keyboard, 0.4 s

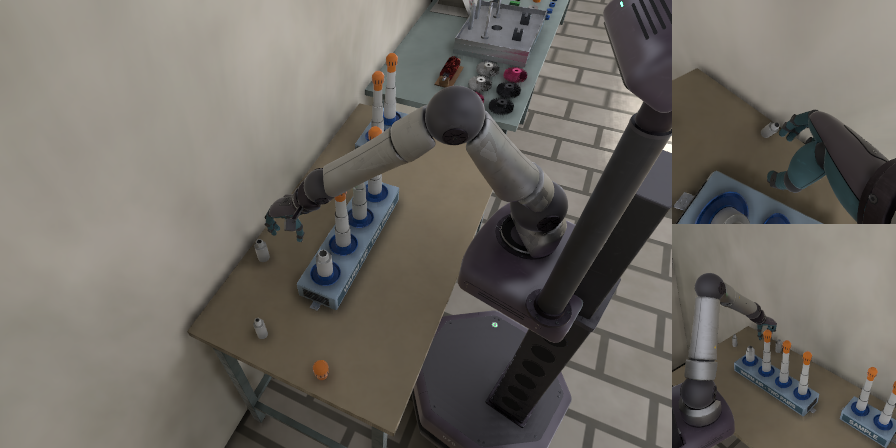R -183 953 773, 1 100 0, -89 1 45, 57, tips 15 11 124, 24 83 126, 6 83 125, -10 40 66, -22 39 60. Base. Camera 1884, -4 77 64, 100 6 0

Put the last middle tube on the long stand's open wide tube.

> a58 f47 w34 e13
